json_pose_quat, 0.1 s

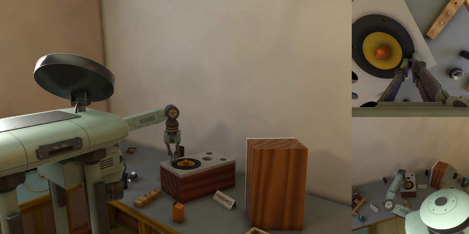R 698 112 172, 0 0 -100, -67 74 0, 7. Base. Camera -332 -899 701, 71 67 -21, 69 -73 -3
{"arm": {"position": [0.698, 0.112, 0.172], "rotation": [0.001, -0.360, 0.933, 0.001], "gripper": 0.007}, "base": [0.000, 0.000, 0.000]}

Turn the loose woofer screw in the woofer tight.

{"arm": {"position": [0.700, 0.109, 0.172], "rotation": [0.000, -0.118, 0.993, 0.001], "gripper": 0.000}}
